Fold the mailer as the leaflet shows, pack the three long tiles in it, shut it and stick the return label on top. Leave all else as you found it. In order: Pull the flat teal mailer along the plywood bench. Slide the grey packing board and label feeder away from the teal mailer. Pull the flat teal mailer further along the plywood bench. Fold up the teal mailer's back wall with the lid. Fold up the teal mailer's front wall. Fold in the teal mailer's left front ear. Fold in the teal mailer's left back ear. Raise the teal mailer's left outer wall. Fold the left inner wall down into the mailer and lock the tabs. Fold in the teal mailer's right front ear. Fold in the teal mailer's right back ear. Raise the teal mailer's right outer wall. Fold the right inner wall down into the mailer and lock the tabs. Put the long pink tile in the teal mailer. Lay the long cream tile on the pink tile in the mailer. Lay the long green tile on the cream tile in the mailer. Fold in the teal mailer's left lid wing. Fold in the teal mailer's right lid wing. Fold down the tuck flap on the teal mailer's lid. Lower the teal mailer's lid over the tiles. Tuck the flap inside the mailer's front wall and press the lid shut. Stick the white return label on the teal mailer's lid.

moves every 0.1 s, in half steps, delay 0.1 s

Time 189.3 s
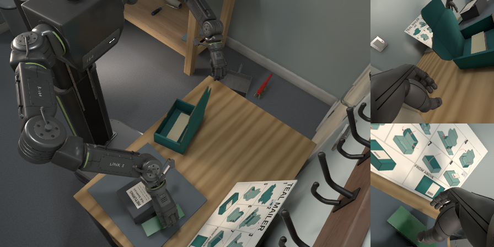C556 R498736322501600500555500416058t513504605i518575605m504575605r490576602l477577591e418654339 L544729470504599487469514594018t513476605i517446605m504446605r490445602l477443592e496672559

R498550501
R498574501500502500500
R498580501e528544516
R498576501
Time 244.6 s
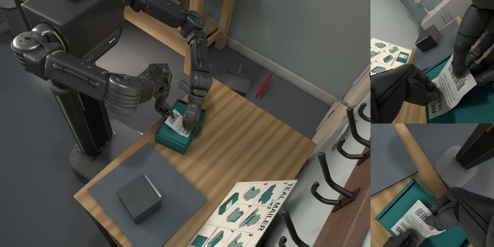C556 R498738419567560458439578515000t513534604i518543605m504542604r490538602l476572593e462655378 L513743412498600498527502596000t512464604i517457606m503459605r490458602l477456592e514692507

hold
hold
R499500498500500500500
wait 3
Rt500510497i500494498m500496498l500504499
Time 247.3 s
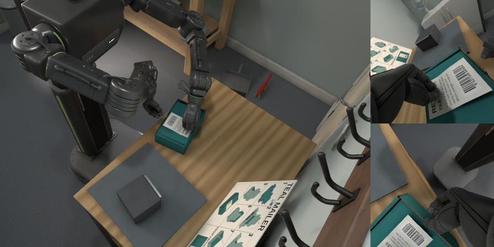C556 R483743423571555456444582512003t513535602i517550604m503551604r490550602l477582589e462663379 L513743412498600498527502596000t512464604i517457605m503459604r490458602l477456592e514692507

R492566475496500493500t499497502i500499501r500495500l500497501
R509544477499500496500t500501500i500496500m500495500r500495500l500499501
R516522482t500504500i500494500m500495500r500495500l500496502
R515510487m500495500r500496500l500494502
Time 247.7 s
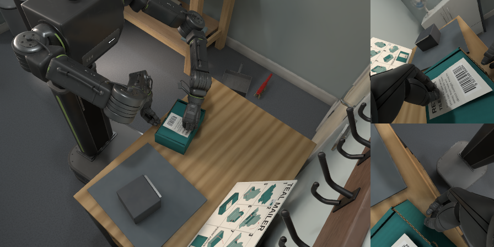C556 R483752419573552455447584511001t513533604i517547605m503546605r490545602l477580590e461668379 L513743412498600498527502596000t512464604i517457605m503459604r490458602l477456592e514692507

Rt500503500i500495500m500496500l500495502
R505500496t500503499i500496499m500499499l500495501
Rt502516493i499490496m500495498l500492500
Rt504531482i498482491m501491495l500487500
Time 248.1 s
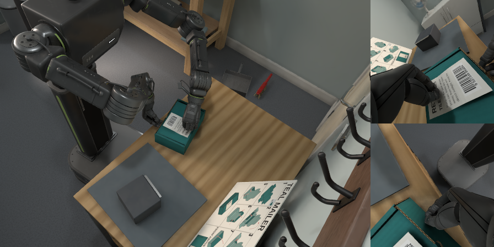C556 R485752419573552455447584511000t513536604i517543605m503542605r490542602l477572592e461668378 L513743412498600498527502596000t512464604i517457605m503459604r490458602l477456592e514692507

Rt504529484m501492496l500485500
Rt503518491i499488494m500495497l500484500
Rt501507496i499493497m498498499l500483500
Rt500498499i499498499m498500500l501486500 L485508507
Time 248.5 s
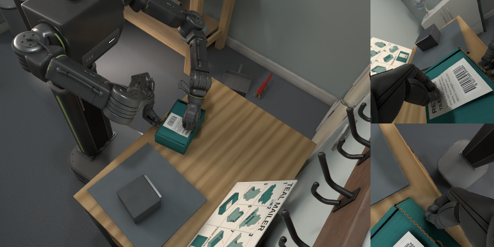C556 R485752419573552455447584511000t512540602i518544605m504541605r490542602l476552592e461668378 L513743412498600498527502596000t512464604i517457605m503459604r490458602l477456592e514692507

Rt500497500i500499500m499501501 L470508514
L455508521
L446508526
Ri500498499 L443508529
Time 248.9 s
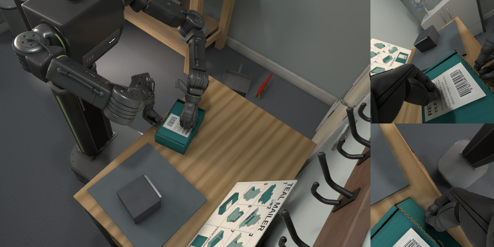C556 R485752418573552455447584511000t512536603i519544606m503542605r490542602l477543592e461668378 L509743414498600498527502596000t511464604i517457605m503459605r490458602l477456592e513693510

L440508528
Rt500501500m500500499 L442506527
L443506526
Ri499498500m500499500 L459496516t502498499i500500499m500497500r500496501l499496501
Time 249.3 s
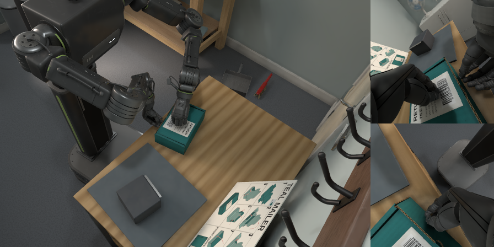C556 R485752419573552455447584511000t512536603i519544605m503542605r490542602l477543592e461668378 L500743418498600498527502596000t512464604i517457605m503459604r490458602l477456592e512694514

L480482504t501509501i501490501m500488501r500489501l499490501
L505476491t501519501i501482500m500482501r500479501l500484500
Rt500502500 L523476481t500520501i500482500m501482501r500483500l501483499
L535484476m501488500r500490499
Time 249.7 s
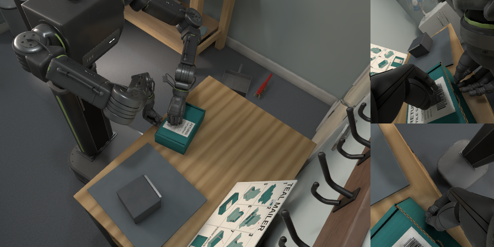C556 R485752419573552455447584511000t512536603i518544606m503541605r490542602l477543592e461668378 L499741418498600499527502596023t513478605i518442606m503443605r489440603l476441592e512693514

Rt501503500i499497498 L541492477r500496499l501493499
L543494477
L543496477l500499500
Ri500497499 L543496477
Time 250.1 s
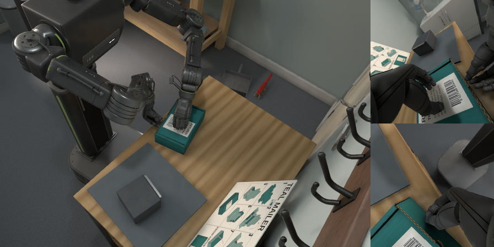C556 R485752419573552455447584511000t512537604i518544605m503542606r490542602l477543592e461668378 L506740414498600499527502596035t512485605i517437605m504437605r489436602l477434591e513692510

Rm501499499 L543498477
L540506480
L534516482
Rt500502499i500497499 L523520487
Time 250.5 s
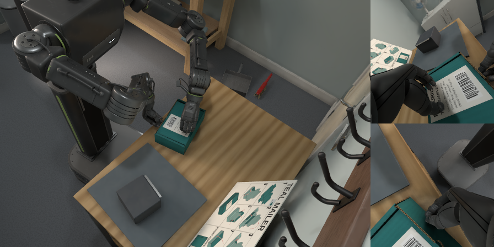C556 R485752419573552455447584511000t512537604i518544606m504542605r490542602l477543592e461668378 L513740411498600499527502596035t512485605i517437605m504437605r489436602l477435592e514692506

L511520494
L490514503
L469510515
L452508524t501500500
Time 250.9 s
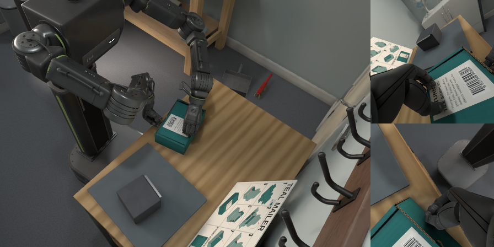C556 R485752419573552455447584511000t512537603i519544606m504542605r490542602l477543592e461668378 L513742410498600499527502596035t511485604i517437605m504437605r489436602l477435592e514693506

L440508528m499499501e494504528
L437508531t503500500
L434508531
L434508531t503501500
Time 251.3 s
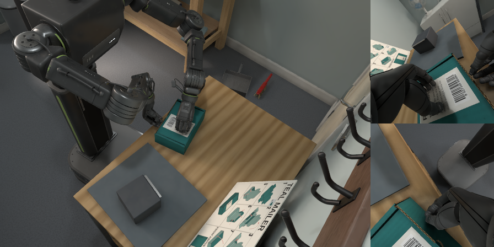C556 R485752419573552455447584511000t512537603i519544606m504542605r490542602l477543592e461668378 L505743415499600498527502596034t512484604i517437605m503437605r489436602l477435592e513693511

L436508529t503501500
L449506523m501499500
hold
L481506508
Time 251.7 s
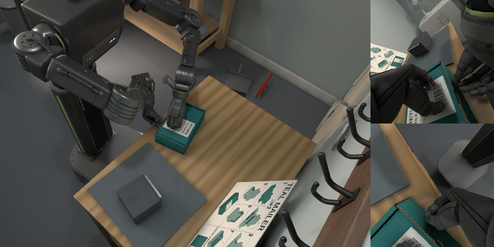C556 R485752419573552455447584511000t512537603i519544606m504542605r490542602l477543592e461668378 L497743418499600498527502596035t513484604i517437605m503437605r489436602l477435592e511694514

Lt502501501m501499501
hold
hold
Rt501502500i499496499 L499464514t501503501i500498500m500497501r500498500l500498500
R493498501i499497499m500499500r500501500l500501500 L506428529t501510500i500493500m500490501r500493500l500493500
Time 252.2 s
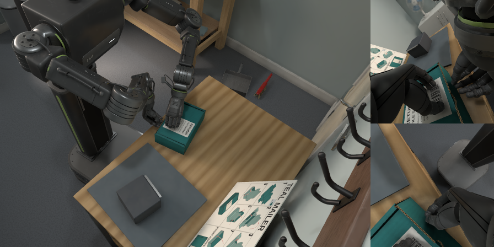C556 R485752419573552455447584511000t512537603i519544606m504542605r490542602l477543592e461668378 L497743418498600499527502596035t513484605i517437605m504437605r489436602l477434592e511694515

R464488504t500494501i500505501m499508501r499509502l498508502 L520410562t500514500i500488500m500485500r500487500l500488499
R431476505t500478502i500518502m499519502r499521502l498518502e502482496 L529420595t499511499i500489500m500490499
R416458486t500467501i500529500m500532500r500528500l499529499e501456486 L537436620t499506499
R417444462t500472499i499522499e492440465 L541446632
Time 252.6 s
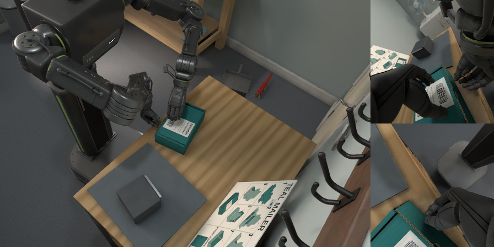C556 R479750419573552456447584511017t512525606i518554607m503554607r489556604l475556594e461666378 L500731428498600498527502596060t514497605i517425606m504423605r489424602l477422591e513685527

R428434438i499517497m500516498e478430445 L542452636t499500500
R437428423t500493499i500508499m500507499r500509499l502508498 L544454635
R443426418 L544454635
R448428421l501503499e454412434 L541454629
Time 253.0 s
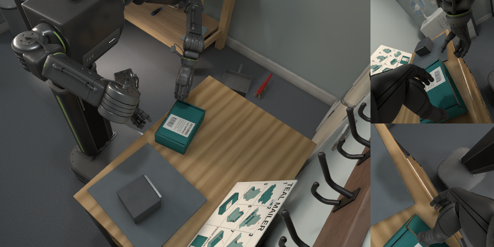C556 R469740410573552456447584511061t513503604i518576605m503576605r489574603l476577591e457655368 L507724449498600498527502596062t513498604i517424605m504423605r489423602l477422591e507672547

R460446442e464432457 L530466597
L517478559
hold
hold
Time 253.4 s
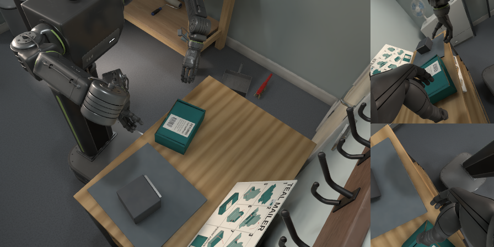C556 R463732402573552456447584511062t513502605i518576606m503577605r489577602l477577591e452646363 L512719463498600498527502596062t513498605i517424605m504423605r489423602l477422591e501664556

hold
hold
hold
hold
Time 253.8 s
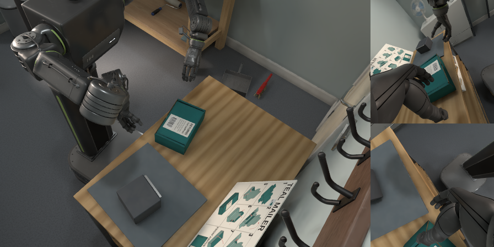C556 R463732401573552455447584511062t513502605i518576606m503577605r489577602l477577591e452646363 L512719464498600499527502596062t513498605i517424605m504423605r489423602l477422591e501663556

hold
hold
hold
hold
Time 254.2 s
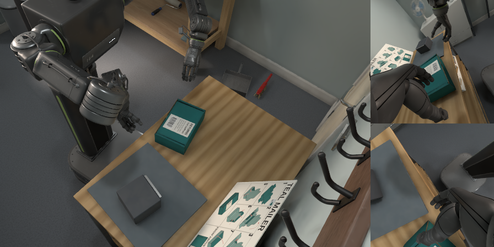C556 R463732402573552455447584511062t513502605i518576606m503577605r489577602l477577591e452646363 L512719464498600499527502596062t513498605i517424605m504423605r489423602l477422591e501663556

hold
hold
hold
hold
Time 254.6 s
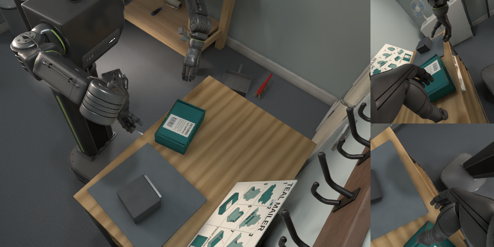C556 R463732402573552455447584511062t513502605i518576606m503577605r489577602l477577591e452646363 L512719464498600499527502596062t513498605i517424605m504423605r489423602l477422591e501663556

done
